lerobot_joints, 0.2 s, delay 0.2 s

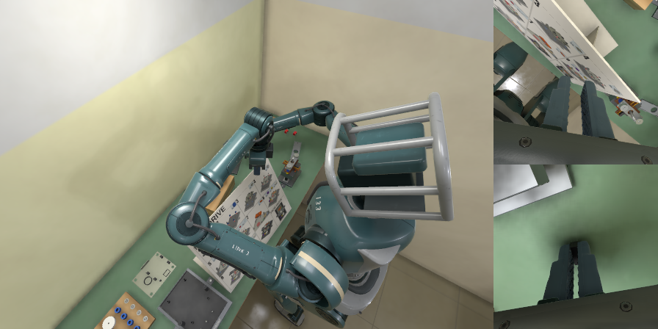R joints 84 29 -101 77 -92 75 -153, 534 -156 18, 0 0 -100, 37 -93 0, 7. L joints 119 25 -85 106 -59 99 -57, 345 49 331, 0 0 -100, 62 -79 0, 14. Torso joints 364. Base. Camera 66 405 958, 40 -44 -80, -75 -66 -1
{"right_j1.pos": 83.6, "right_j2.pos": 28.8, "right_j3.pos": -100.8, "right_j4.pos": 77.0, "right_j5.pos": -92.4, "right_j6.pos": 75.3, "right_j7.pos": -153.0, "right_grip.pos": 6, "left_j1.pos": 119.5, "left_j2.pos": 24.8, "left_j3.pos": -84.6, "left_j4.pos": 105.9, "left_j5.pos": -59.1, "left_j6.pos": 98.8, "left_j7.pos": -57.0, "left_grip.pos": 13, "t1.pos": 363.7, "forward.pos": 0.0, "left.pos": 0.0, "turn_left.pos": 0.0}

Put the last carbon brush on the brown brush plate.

{"right_j1.pos": 87.3, "right_j2.pos": 31.5, "right_j3.pos": -100.9, "right_j4.pos": 81.9, "right_j5.pos": -90.4, "right_j6.pos": 77.2, "right_j7.pos": -150.8, "right_grip.pos": 0, "left_j1.pos": 119.3, "left_j2.pos": 24.8, "left_j3.pos": -84.7, "left_j4.pos": 106.2, "left_j5.pos": -59.3, "left_j6.pos": 98.6, "left_j7.pos": -56.8, "left_grip.pos": 13, "t1.pos": 365.7, "forward.pos": -0.1, "left.pos": 0.0, "turn_left.pos": 0.0}
